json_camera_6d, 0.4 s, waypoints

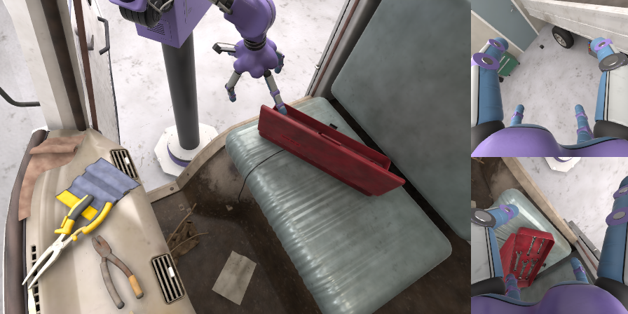R 66 -242 899, 8 35 93, 82 -55 14, 159, tips 0 -89 179, 144 0 159, 0 89 179, -144 0 159. L 451 -1190 1103, 78 18 59, 27 76 -59, 195, tips 0 110 179, 110 0 179, 0 -110 179, -110 0 179. Camera 817, 8 -50 -86
{"right": {"position": [0.066, -0.242, 0.899], "rotation": [-0.563, -0.758, 0.327, 0.823, -0.552, 0.137], "gripper": 0.159, "thumb": [0.000, -0.089, 0.179], "index": [0.144, 0.000, 0.159], "middle": [0.000, 0.089, 0.179], "ring": [-0.144, 0.000, 0.159]}, "left": {"position": [0.451, -1.190, 1.103], "rotation": [0.560, -0.622, -0.547, 0.268, 0.761, -0.591], "gripper": 0.195, "thumb": [0.000, 0.110, 0.179], "index": [0.110, 0.000, 0.179], "middle": [0.000, -0.110, 0.179], "ring": [-0.110, 0.000, 0.179]}}

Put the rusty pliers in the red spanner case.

{"right": {"position": [0.093, -0.263, 0.916], "rotation": [-0.268, -0.960, 0.086, 0.961, -0.272, -0.042], "gripper": 0.159, "thumb": [0.000, -0.090, 0.179], "index": [0.146, 0.000, 0.157], "middle": [0.000, 0.090, 0.179], "ring": [-0.147, 0.000, 0.156]}, "left": {"position": [0.451, -1.190, 1.103], "rotation": [0.560, -0.622, -0.547, 0.268, 0.761, -0.592], "gripper": 0.195, "thumb": [0.000, 0.110, 0.179], "index": [0.110, 0.000, 0.179], "middle": [0.000, -0.110, 0.179], "ring": [-0.110, 0.000, 0.179]}}
